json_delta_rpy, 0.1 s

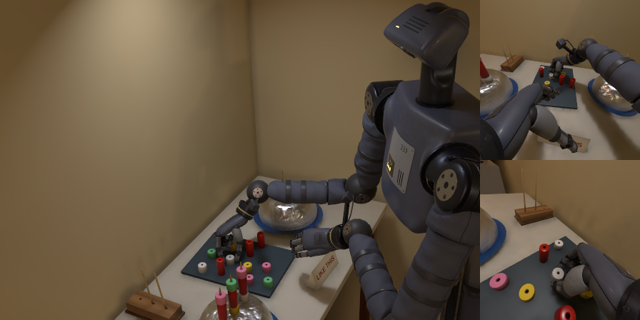R 517 -295 832, 3 41 -91, 100 -7 0, 12, tips 15 27 125, 15 66 126, 6 43 74, -10 40 66, -22 39 60. L 271 -198 926, -14 -65 -75, -98 22 0, 96, tips 15 12 123, 21 -106 124, 4 -106 125, -13 -107 122, -28 -104 102. Camera 559 1065 1907, -6 -88 -48, -99 11 -7

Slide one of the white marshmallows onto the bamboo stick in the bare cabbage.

{"right": {"position": {"x": 0.1, "y": -0.1, "z": 2.0}, "grip": 0.00, "middle": {"middle_x": 0.0, "middle_y": 0.0, "middle_z": -1.0}, "ring": {"ring_x": 0.1, "ring_y": -0.7, "ring_z": -2.9}, "little": {"little_x": 0.1, "little_y": 0.6, "little_z": -1.6}}}
